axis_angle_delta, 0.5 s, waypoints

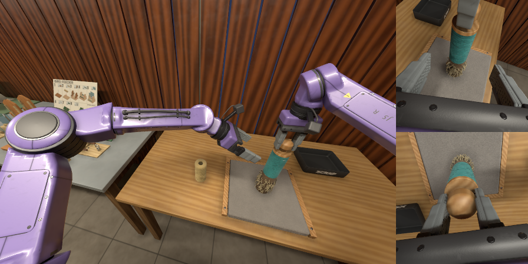R 509 -248 309, 0 0 -100, 3 100 0, 40. L 494 -133 297, 8 -84 -54, -99 -10 0, 94. Base. Camera 136 6 624, 79 11 -61, 13 -99 0

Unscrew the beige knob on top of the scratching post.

right rotation: 0.00 0.00 1.00 35.2; gripper: 3.0
base: 0.0 0.0 0.0
